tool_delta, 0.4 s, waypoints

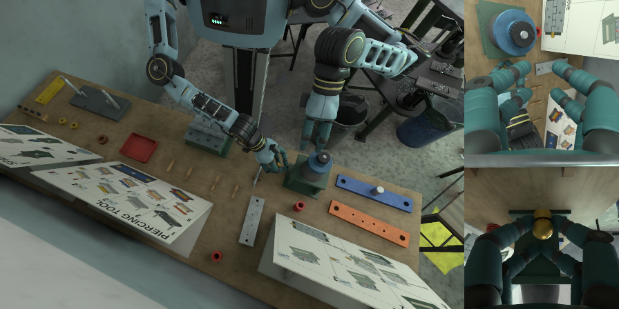R 146 703 270, 61 75 -26, 38 0 92, 14, tips 19 -14 131, 19 17 131, -19 6 129, -19 -9 129. L 184 486 249, -5 87 -49, -30 -48 -82, 22, tips 19 19 131, 19 -19 131, -19 -19 131, -19 19 131. Base. Camera 1558, -3 91 41, 100 4 0

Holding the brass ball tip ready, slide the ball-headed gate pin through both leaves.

R514502402501497543486t500509496i500485494m500494497r500507497 L499500500501500498500i500500500m500500500r500500500 B500500500
